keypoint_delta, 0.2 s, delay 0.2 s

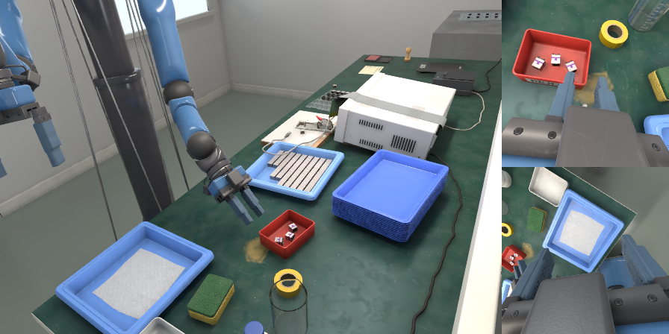R -406 257 494, 11 97 -20, -99 9 -9, 94. L -53 548 665, 53 64 -55, -72 0 -70, 30. Camera 632, -6 52 85, 99 11 0

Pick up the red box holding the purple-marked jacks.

R500501500500500499500500499 L512506487498499499499499498
